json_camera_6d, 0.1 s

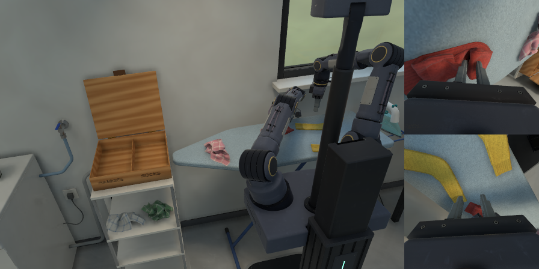R 579 -138 1451, 7 84 53, -46 50 -73, 36. L 383 -27 1561, -49 82 31, -82 -31 -48, 19. Base. Camera 1745, -7 -84 -53
{"right": {"position": [0.579, -0.138, 1.451], "rotation": [0.887, 0.194, -0.420, -0.458, 0.500, -0.735], "gripper": 0.036}, "left": {"position": [0.383, -0.027, 1.561], "rotation": [0.301, 0.486, -0.820, -0.821, -0.306, -0.482], "gripper": 0.019}, "base": [0.000, 0.000, 0.000]}

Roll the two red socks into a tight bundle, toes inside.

{"right": {"position": [0.579, -0.138, 1.451], "rotation": [0.887, 0.194, -0.420, -0.458, 0.501, -0.735], "gripper": 0.036}, "left": {"position": [0.386, -0.035, 1.557], "rotation": [0.292, 0.489, -0.822, -0.853, -0.255, -0.455], "gripper": 0.019}, "base": [0.000, 0.000, 0.000]}
